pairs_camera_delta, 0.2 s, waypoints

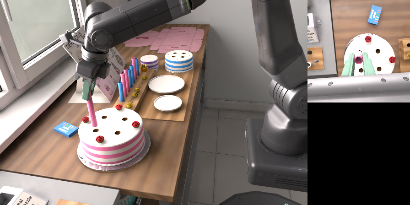R -192 -26 778, -28 77 58, 23 -54 81, 17. Base. Camera 612, -6 -84 -53

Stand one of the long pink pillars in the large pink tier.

position x=+1 y=+10 z=+8 rotation rx=+0.0 ry=+0.0 rz=+0.1 grip=-6 | base forward=+0 left=+0 turn_left=+0.0
